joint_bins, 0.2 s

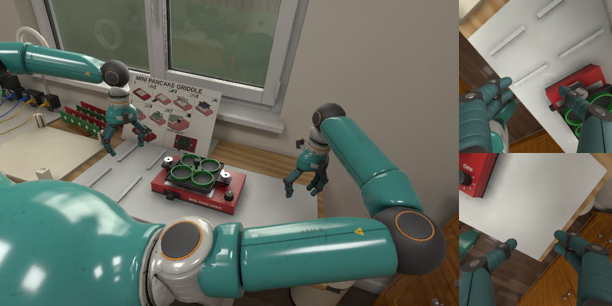R joints 122 107 -83 105 108 -97 82, 439 -432 174, 1 0 -100, 56 -83 0, 59, tips 0 -39 146, 12 38 146, -12 37 147. L joints 142 69 -95 113 -62 84 33, 438 134 172, -1 -1 -100, 80 -60 -1, 74, tips 0 46 146, 12 -45 147, -12 -45 147. Torso joints 385. Base. Camera -126 -317 636, 81 16 -56, 26 -96 11

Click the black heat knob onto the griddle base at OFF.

128 128 128 128 128 128 128 121 128 128 128 128 128 128 128 128 128 125 161 125 136 124 136 105 151 128 128 128 128 128 128 128 128 128 128 128 128 128
